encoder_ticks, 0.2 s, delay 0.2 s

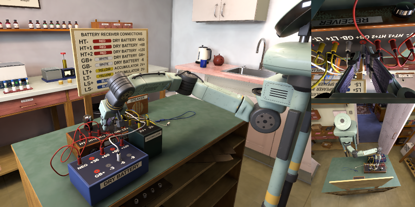R joints -20 108 -87 78 68 -106 100, 662 487 115, 62 -9 -78, 14 99 0, 11. Torso joints 603. Base. Camera -23 864 482, 68 -65 -35, -69 -73 1
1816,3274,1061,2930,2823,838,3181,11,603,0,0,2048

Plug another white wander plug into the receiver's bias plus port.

1819,3257,1093,2873,2890,846,3141,1,604,0,0,2048
